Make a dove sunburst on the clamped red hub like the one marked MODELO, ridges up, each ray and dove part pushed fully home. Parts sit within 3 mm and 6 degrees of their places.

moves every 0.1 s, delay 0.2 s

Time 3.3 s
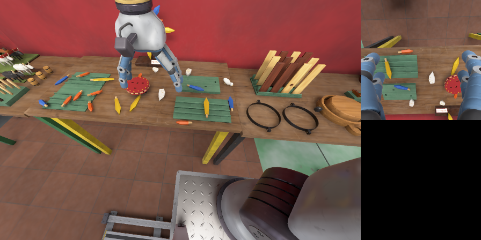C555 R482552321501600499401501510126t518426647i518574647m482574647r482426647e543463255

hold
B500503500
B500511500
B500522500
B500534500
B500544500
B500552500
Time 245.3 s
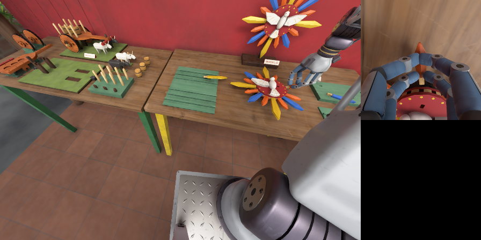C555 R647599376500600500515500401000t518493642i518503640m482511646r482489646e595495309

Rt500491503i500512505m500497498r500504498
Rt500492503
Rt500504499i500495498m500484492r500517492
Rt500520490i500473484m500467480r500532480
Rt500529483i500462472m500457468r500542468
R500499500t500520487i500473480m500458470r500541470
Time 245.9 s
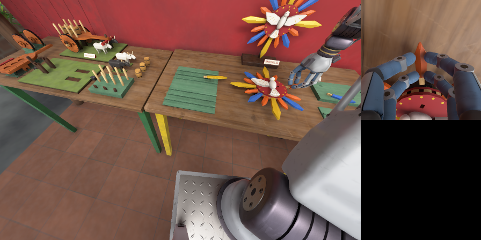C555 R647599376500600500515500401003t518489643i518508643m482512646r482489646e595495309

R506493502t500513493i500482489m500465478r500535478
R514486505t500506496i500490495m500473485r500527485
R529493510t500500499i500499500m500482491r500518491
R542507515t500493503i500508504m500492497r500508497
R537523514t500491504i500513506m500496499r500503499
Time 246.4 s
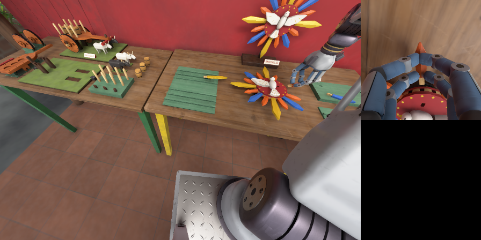C555 R651596377500600500515500401000t518492641i518503640m482512646r482489646e598498310

R522531508t500495502i500508503m500493497r500507497
R509526504t500512494i500485491m500475486r500525486
R503517501t500526485i500465476m500461473r500539473
R500507500t500526485i500465475m500457468r500543468
Rt500516491i500478486m500462474r500538474
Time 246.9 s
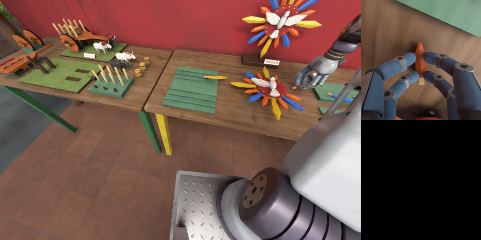C555 R664608382500600500515500401000t518493641i518503639m482511646r482489646e607511315

Rt500510495i500487493m500469482r500531482
Rt500503498i500495498m500477488r500523488
Rt500496501i500504502m500487494r500513494
Rt500490504i500513506m500497499r500503499
hold
Rt500504498i500496498m500483492r500516492
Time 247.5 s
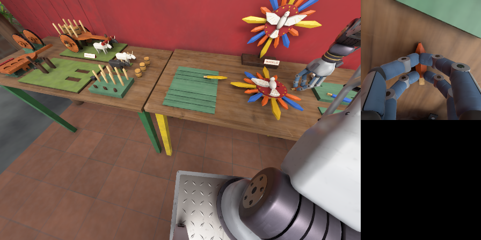C555 R664608382500600500515500401000t518490642i518505641m482511646r482489646e607511316

Rt500521489i500472483m500468480r500532480
Rt500518491i500475486m500471483r500529483
Rt500498501i500499499m500487493r500512493
Rt500483505i500519506m500507499r500492499
Rt500477505i500527507m500515500r500484500
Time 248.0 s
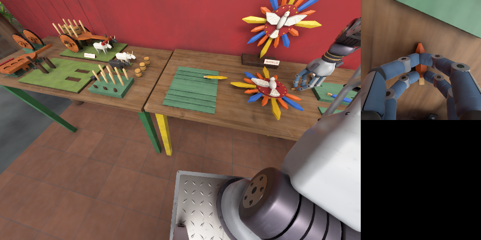C555 R664608382500600500515500401000t518493641i518504640m482511646r482489646e607511315

Rt500482504i500523506m500518502r500482502
Rt501492501i500512502m500512501r500489501
Rt501499500i500503500m500504500
Rt500501500
Ri500499500m500499500
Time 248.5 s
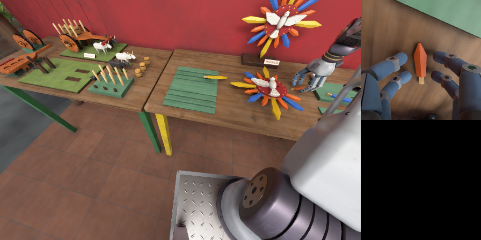C555 R664608382500600500515500401041t519471646i518529647m482527646r482473646e607511315

Rt500501500
Rt500501500i500499500
hold
Ri500499500
R500495500t500501501
R500486500i500499500
R501475500t500501500
R502466500500499500500
R503469500
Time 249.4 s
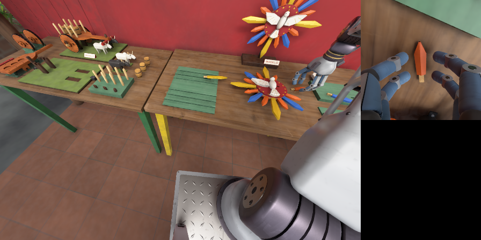C555 R664603382500600500515500401037t518473647i518527647m482526646r482473646e606509314

R503483501500499500500
R503496501
hold
hold
hold
